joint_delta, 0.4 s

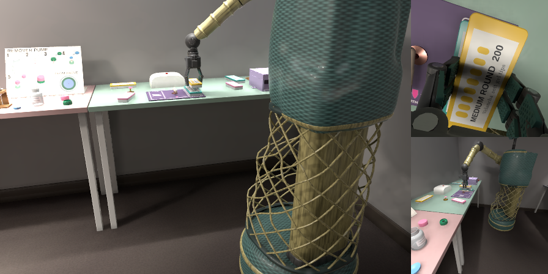R joints 117 -11 42 81 -44 -50 73, 737 227 866, 1 0 -100, -20 -98 0, 66. Torso joints 630. Base. Camera -977 944 1233, 85 -39 -36, -42 -91 -1

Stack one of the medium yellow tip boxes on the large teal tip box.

R487481496494498513512496 B500500500
